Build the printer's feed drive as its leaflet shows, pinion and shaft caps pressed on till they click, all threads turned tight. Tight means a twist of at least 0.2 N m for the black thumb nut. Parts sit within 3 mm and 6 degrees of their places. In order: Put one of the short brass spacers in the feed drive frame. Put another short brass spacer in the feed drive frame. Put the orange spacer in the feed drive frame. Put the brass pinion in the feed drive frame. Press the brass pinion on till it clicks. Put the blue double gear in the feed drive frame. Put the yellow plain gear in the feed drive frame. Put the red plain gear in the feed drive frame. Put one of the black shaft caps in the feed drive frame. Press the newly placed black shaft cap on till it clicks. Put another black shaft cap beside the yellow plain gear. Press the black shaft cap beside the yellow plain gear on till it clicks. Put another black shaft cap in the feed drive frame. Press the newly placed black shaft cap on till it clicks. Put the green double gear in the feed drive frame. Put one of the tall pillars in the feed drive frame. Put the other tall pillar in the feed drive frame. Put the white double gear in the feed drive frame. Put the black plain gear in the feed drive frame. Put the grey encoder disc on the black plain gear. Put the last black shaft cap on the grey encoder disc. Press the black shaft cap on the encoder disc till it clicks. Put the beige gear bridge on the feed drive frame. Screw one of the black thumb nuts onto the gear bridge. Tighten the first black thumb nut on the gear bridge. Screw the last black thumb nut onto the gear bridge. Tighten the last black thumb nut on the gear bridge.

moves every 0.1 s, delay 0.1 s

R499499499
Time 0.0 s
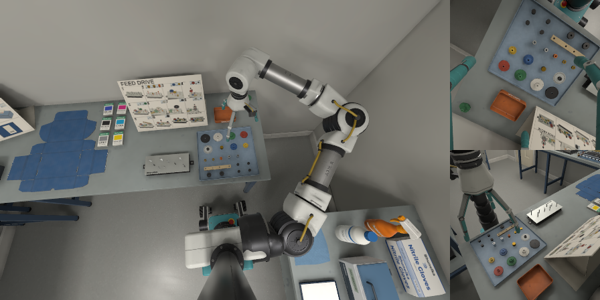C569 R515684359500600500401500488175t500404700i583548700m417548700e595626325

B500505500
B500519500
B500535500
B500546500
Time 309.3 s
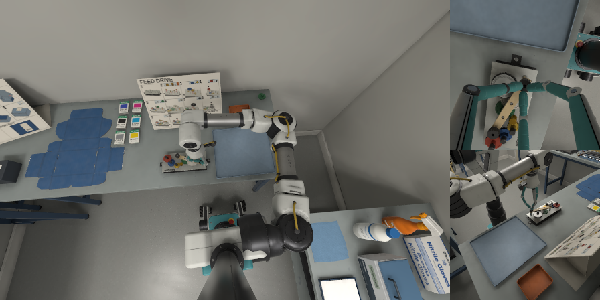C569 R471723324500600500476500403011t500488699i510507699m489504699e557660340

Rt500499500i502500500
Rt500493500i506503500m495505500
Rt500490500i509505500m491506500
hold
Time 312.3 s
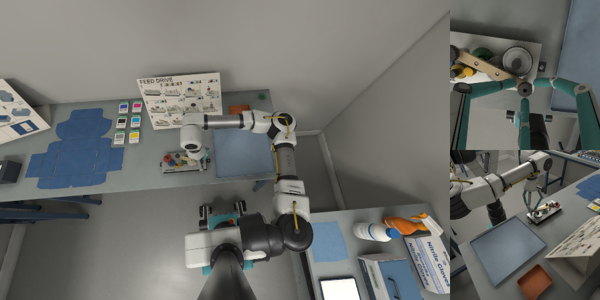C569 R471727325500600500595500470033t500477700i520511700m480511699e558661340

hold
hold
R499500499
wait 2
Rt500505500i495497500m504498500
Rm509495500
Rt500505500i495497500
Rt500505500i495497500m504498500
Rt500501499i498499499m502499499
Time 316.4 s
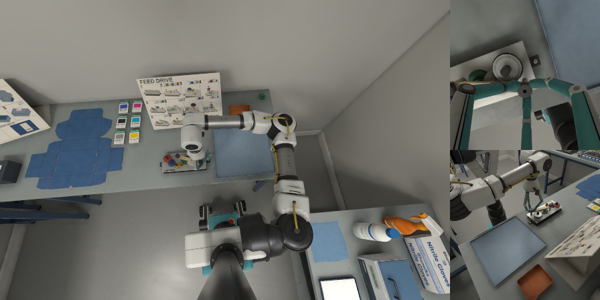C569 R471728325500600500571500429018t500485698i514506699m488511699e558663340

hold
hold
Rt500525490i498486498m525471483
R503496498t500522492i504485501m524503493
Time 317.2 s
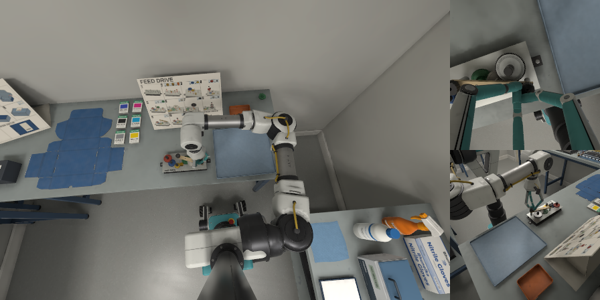C569 R471726325500600501572501431010t500489698i488503692m493490694e559661340

Rt500496503i520506507m493510505
R500495499i517504506m494509504
R499498499t500494502i513502504m496508503
Rm501507501
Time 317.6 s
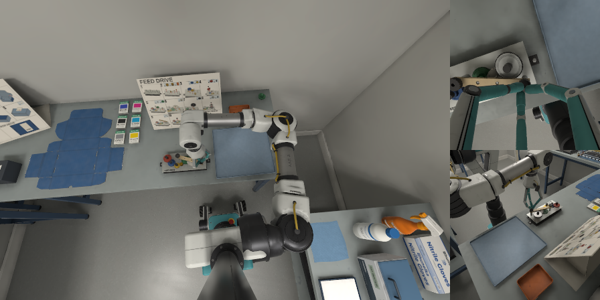C569 R471722325500600500572500431010t500489700i508507699m488501699e557660340

Rm502504500
Rt500495500i505503500m497505500
Rt500490500i509506500m491506500
Ri508505500
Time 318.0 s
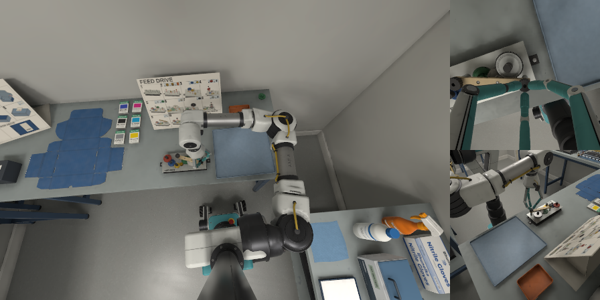C569 R471722325500600500572500431018t500484700i513508699m487507699e557660340

hold
hold
hold
R499499499500487500500
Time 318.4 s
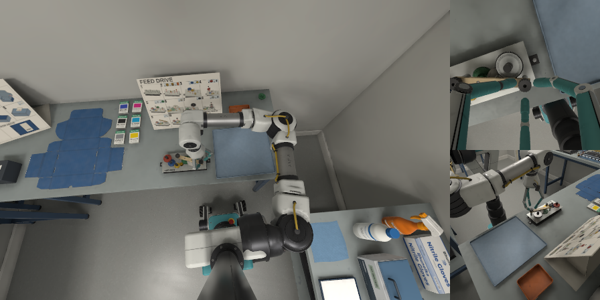C569 R471722325500600500572500431033t500477700i520512700m480511700e557660340

R499499499500467500500
R499499499500448500500
R499499499500438500500
R499499499500435500500
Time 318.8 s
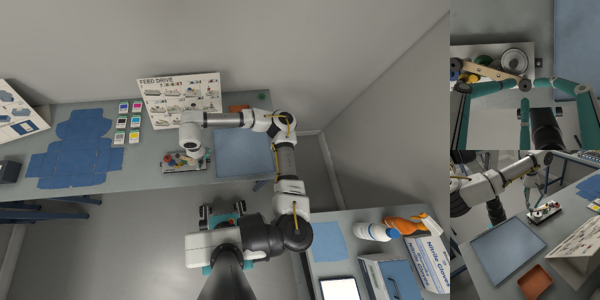C569 R471722325500600500595500470033t500477700i520512700m480512700e557659340

R499499499500434500500
R499499499500434500500
R499499499500434500500
R499499499500446500500
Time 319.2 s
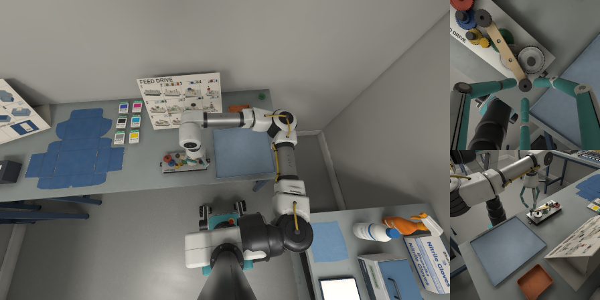C569 R471722325500600500591500542033t500477700i520512700m480512700e557658340

R499499499500466500500
hold
hold
hold
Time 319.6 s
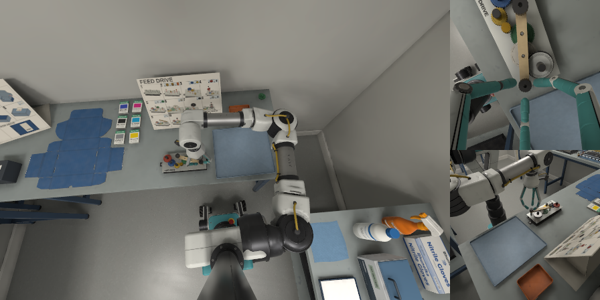C569 R471722325500600500574500567033t500477700i520512700m480512700e557658340

hold
R499504499
R499509499
R499513499
R499513499
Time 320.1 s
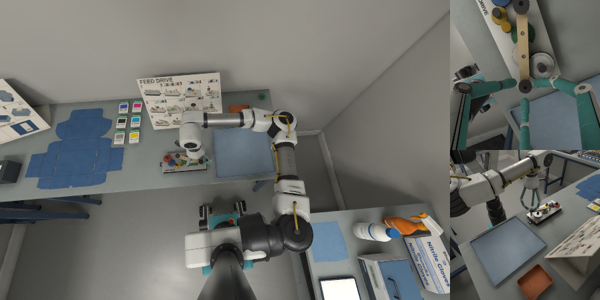C569 R471725325500600500574500567033t500477700i520512700m480512700e557659340

R500509498
R500505498
hold
hold
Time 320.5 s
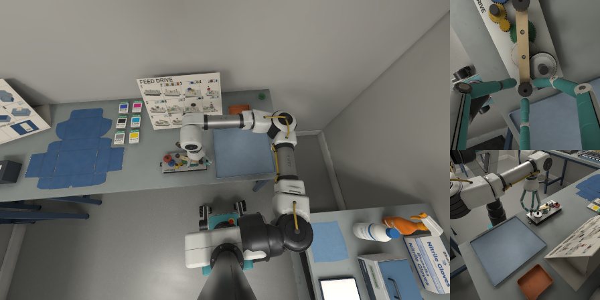C569 R471727324500600500574500567033t500477700i520512700m480512700e558661340

hold
Rt500503500i498498500m502498500
Rt500505500i493496500m507496500
Rt500505500i496497500m504497500
Rt500505500i496498500m505498500
Rt500505500i500500499m501500500
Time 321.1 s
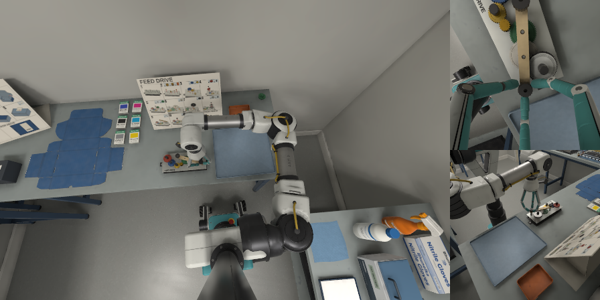C569 R471727324500600500574500567023t500483700i516509700m484509700e558661340

Rt500509497i488493496m512493496
Rt500517493i476486490m523486490
Rt500524490i468481485m532481484
Ri469482485
R499499499500503500500m531483485
R499499499500507500500
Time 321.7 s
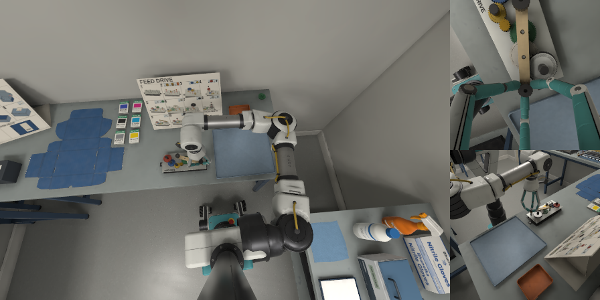C569 R471727324500600500575500567018t500485699i514508699m486508699e558661340

R499499499500510500500t500522491
R499499499500510500500
R499498499500510500500
R499498500500511500500i468484485m529480485
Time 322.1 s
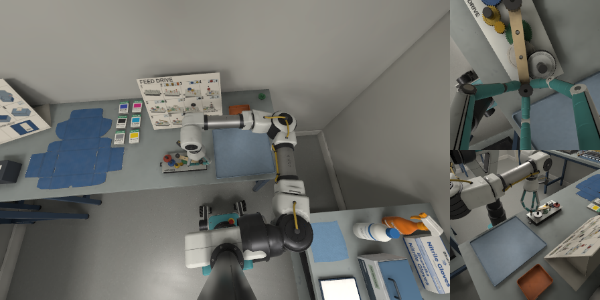C569 R471727324500600500581500558018t500485698i515507699m487510699e558661340

R499498500500511500500
R499499500500511500500i467486485
R499499500500511500500i466487485m528478485
R499499499500510500500
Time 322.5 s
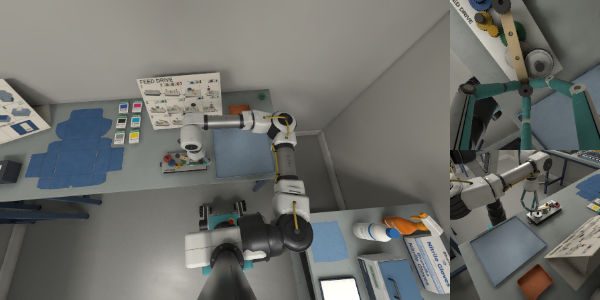C569 R471727324500600500588500548018t500485698i515506699m488511699e558661340

R499498499500509500500i466489485m527476485
hold
R499498500501505499500i465490485
R499499499501504499500
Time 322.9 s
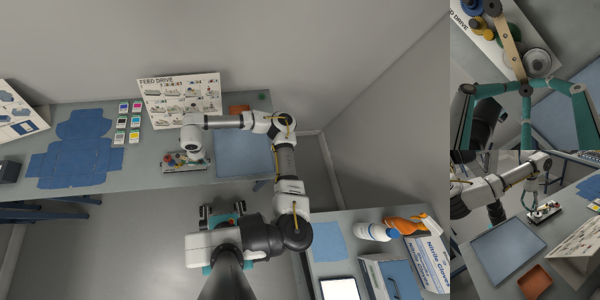C569 R471727324500600500591500541018t500486698i516505699m488510699e557662340

R500499499500504500500i464491485m526475485
R500499499500504500500
R500498500500504500500i464493485m526473485
R500498499500504500500
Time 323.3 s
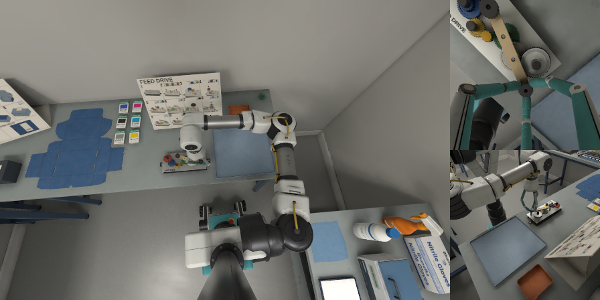C569 R471727324500600500593500537018t500486698i516505699m488510699e557661340

R500499499500504500500i463494485m525473485
R500499499500504500500
R500499499500500500500i462495485m525472485
hold
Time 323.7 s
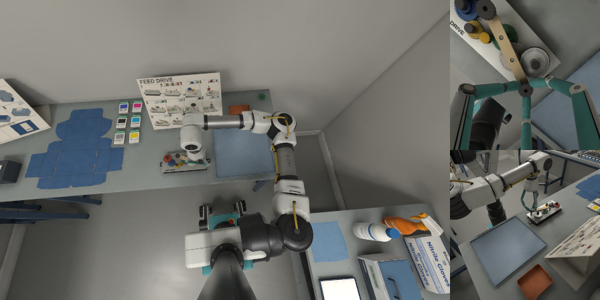C569 R471727324500600500594500535018t500486698i516505699m488510699e558662340

Ri462496485m524471485
hold
Rt501521492i461497485m524470484
Rt501517494i469493488m522480488
Rt500507498i488499497m508491497
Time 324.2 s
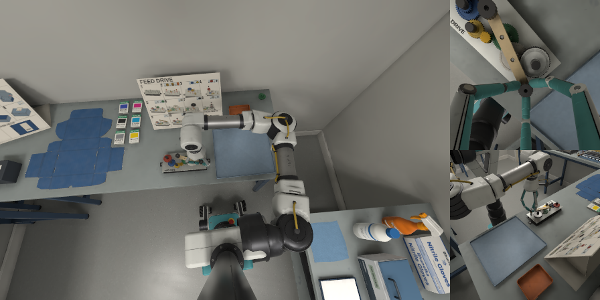C569 R471727324500600500593500536019t500485698i516505699m487510699e558662340

R499498499t500499500i500501500m500501500
R499497499t500499500i501501500m499501500
R499495499t500499500i501502500m498501500
R499489499t500499500i501502500m498500500
R500481499t500495500i503503500m495502500
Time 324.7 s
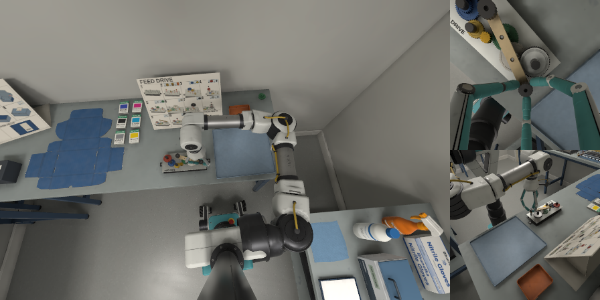C569 R471727324500600500593500536024t500483699i518507699m485512699e558661340

R501469499t500493500i503504500m495501500
R504459500m496500500
R510452503t500498501i501503500m498499500
R518451506e518468498
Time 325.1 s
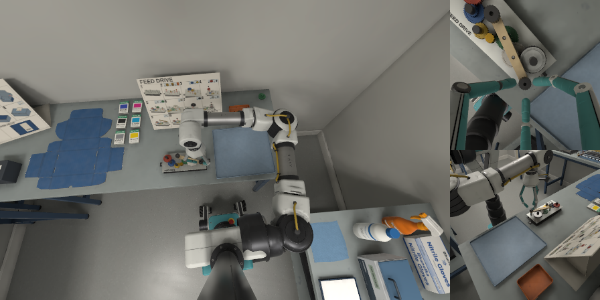C569 R472717325500600500593500536034t500476699i521511699m480512700e559655340

R528456510m499500500e530462495
R536463513
R541474515
R543484516
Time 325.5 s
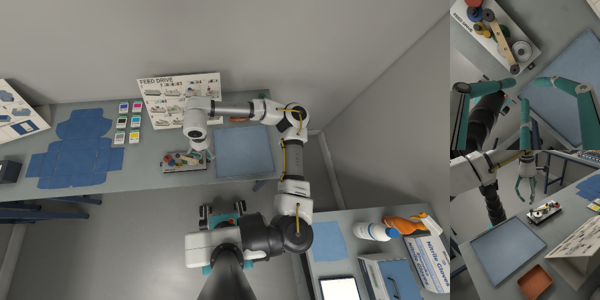C569 R481703329500600500593500536035t500476700i521512699m479512700e570645339

R536491514
R528495510
R516498505
R507499502
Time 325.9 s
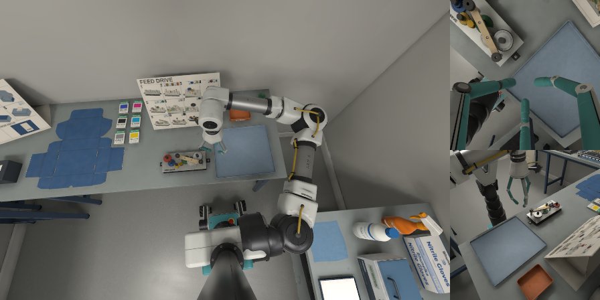C569 R492700333499600500593501536035t500476700i521512699m479512700e579645336

hold
hold
hold
hold
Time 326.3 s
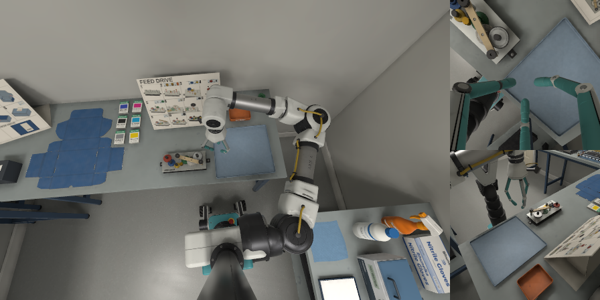C569 R493701334500600500593500536035t500476700i521512699m479512700e580645336

hold
hold
hold
hold
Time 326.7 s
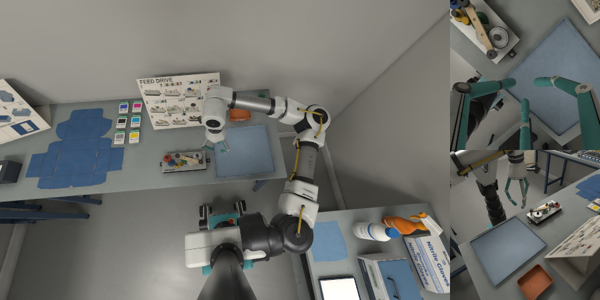C569 R493701334500600500593500536035t500476700i521512699m479512700e580645336

hold
hold
hold
hold
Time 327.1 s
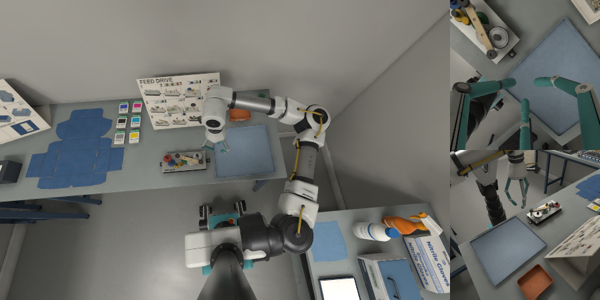C569 R493701334500600500593500536035t500476700i521512699m479512700e580645336

done
